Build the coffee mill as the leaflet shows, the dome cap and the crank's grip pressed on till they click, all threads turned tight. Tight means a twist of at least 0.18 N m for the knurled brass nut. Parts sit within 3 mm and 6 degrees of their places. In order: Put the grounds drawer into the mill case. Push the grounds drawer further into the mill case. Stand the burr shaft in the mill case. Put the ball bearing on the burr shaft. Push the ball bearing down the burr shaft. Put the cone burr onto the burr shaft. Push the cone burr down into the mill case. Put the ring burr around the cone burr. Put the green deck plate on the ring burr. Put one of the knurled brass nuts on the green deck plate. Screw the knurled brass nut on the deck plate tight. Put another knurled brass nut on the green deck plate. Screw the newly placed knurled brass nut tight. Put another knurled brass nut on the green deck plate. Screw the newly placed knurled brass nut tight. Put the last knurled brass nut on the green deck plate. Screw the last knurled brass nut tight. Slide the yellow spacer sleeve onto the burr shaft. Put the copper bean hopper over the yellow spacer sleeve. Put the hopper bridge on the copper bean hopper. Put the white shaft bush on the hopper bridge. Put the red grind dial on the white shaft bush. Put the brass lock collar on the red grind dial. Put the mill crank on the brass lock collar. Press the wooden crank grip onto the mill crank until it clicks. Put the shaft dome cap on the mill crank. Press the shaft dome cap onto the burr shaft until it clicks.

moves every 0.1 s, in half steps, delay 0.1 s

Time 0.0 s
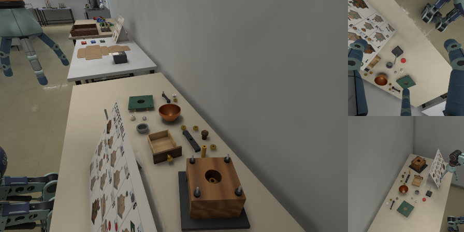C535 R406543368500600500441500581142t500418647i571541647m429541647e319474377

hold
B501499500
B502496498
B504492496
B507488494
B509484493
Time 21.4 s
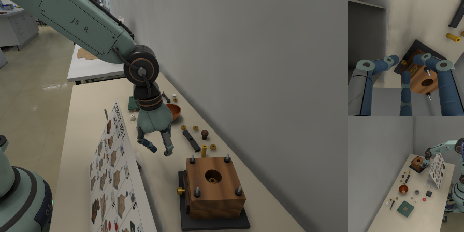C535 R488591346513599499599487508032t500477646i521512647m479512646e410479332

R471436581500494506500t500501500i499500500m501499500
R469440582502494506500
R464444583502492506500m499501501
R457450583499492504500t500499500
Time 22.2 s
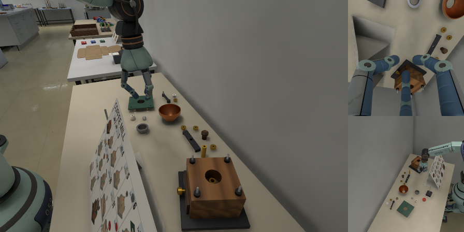C535 R472567382506600499598494518029t500477646i519512647m480511647e400476335

R417496557502492506500
R408514541501494504500
R402530522501494504500
R405544502502494506500
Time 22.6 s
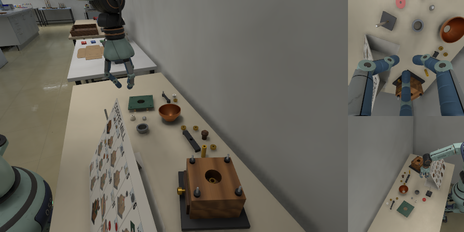C535 R454565394504600499597496522029t500477646i519512647m480511647e396475334

R414554490502496506500
R433558484501496504500
R456554484
R478546490501498502500
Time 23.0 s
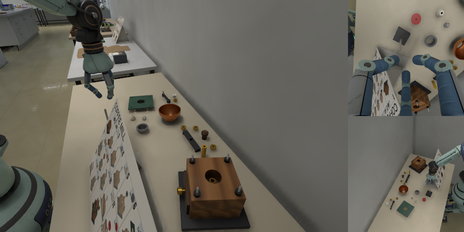C535 R435576393502600499597499526029t500477646i519512647m480511647e391474329

R493536496
R499520498
hold
hold
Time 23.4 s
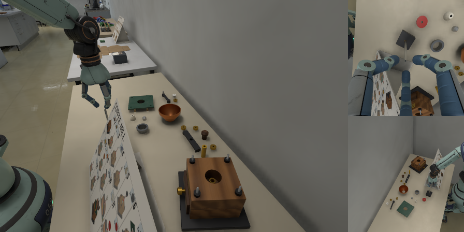C535 R432584392501600499596499527029t500477646i519512647m480511647e392474330

hold
R502518499499498502500
R501538498499496502500
R501558498
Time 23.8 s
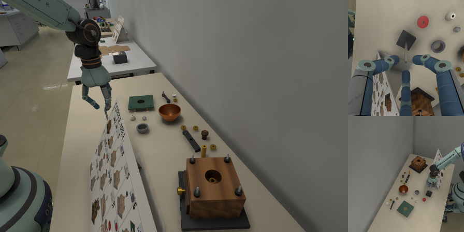C535 R432587391500600499596501528029t500477646i519512647m480511647e393474331

R501570498
R502570499
R500560500
R498544501
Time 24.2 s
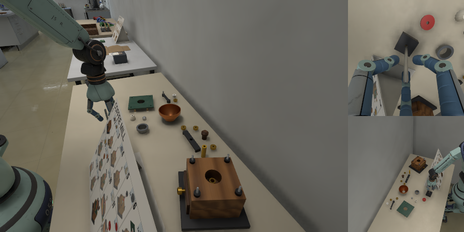C535 R432601391499600499596501528029t500477646i519512647m480511647e399476339

R498526501t500505500i496497500m504497500
R500514500
R500506500t500505500i495497500m505497500
R500502500t500505500i495497500m505498500
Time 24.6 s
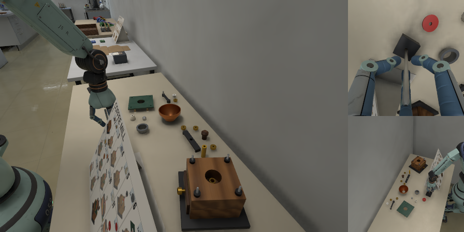C535 R432606391500600499596501528022t500482647i516509647m483509647e402478343

Rt500505500i495497500m505498500
Rt500505500i495497500m505497500
Rt500505500i495497500m505497500
Rt500505500i495497500m505497500
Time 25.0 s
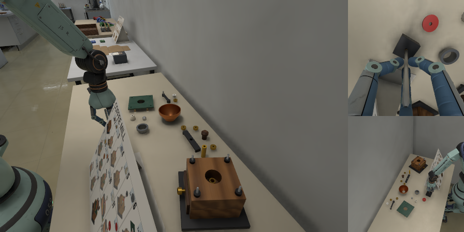C535 R432606391500600499596501528009t500487647i511506647m489507647e402478343

Rt500505500i495497500m505497500
Rt500501500i498499499m502499499
Rt500506496i490495494m510494494
Rt500512492i483490488m517490488
Rt500516490i479488485m520488485
R500498500t500515491i480489485
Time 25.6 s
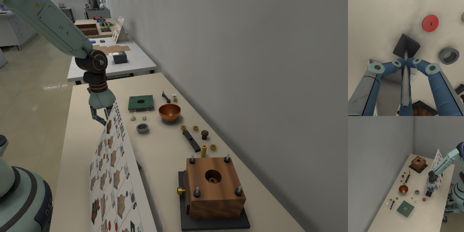C535 R432606391500600499596501528002t500491646i508504647m492504647e402478343

R500482500
R500462500i481489486m519489486
R502450499
R507442502501498502500
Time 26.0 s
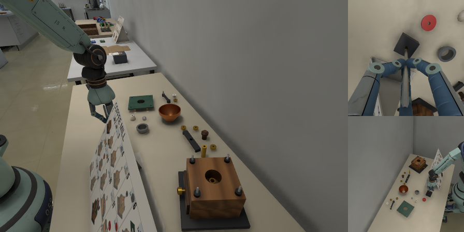C535 R432601391500600499596501529001t500491646i507504646m492504646e400477340

R527432509
R551424510500496500500
R569428501500496500500
R584434488500496500500
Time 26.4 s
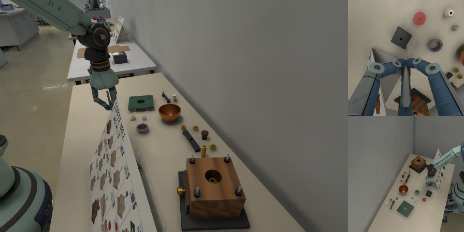C535 R440586392499600500595501531001t500491646i507504646m492504646e396475335

R590446474499494498500
R589454464499494498500
R587460456498494501500
R587464450498494501500
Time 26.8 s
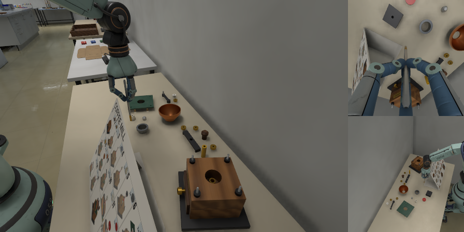C535 R459574386499600500594501535001t500491646i507504646m492504646e399476335

R586470446499492498500
R587474440499492498500
R584478436498492499500
R585480434498492499500
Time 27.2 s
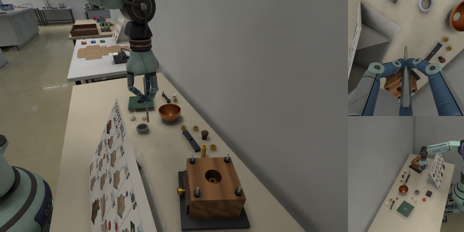C535 R478568374499600500592501540001t500491646i507504646m492504646e405478336

R584486432499494498500
R580490431499494498500
R579494429498492499500
R579496427498492499500
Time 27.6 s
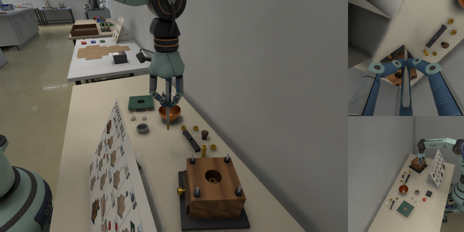C535 R496565359499600500589501545001t500491646i507504646m492504646e414482336

R578502425499494498500
R576508426499494498500
R574516425
R570524426498496501500
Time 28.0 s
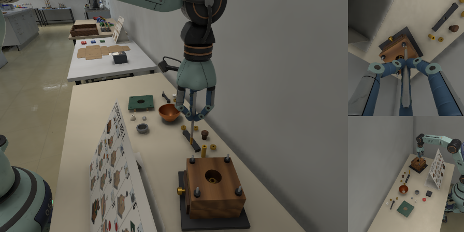C535 R514566342499600499587501549001t500491646i507504646m492504646e427488333

R560534435500496500500
R547542447499496498500
R530540466
R515532485
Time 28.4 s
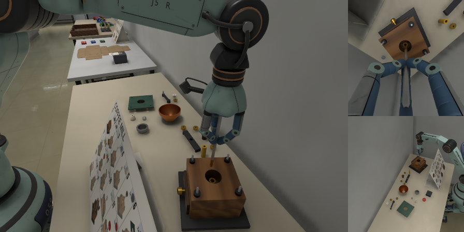C535 R526574329499600499586501552001t500491646i507504646m492504646e439498329

R505518494
R501506498
hold
hold
R500514500
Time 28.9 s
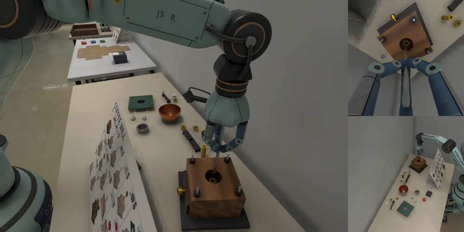C535 R527577328499600499586501552001t500491646i507504646m492504646e441500328

R500528500502498501500
R500534500
R500534500502500499500
R500526500
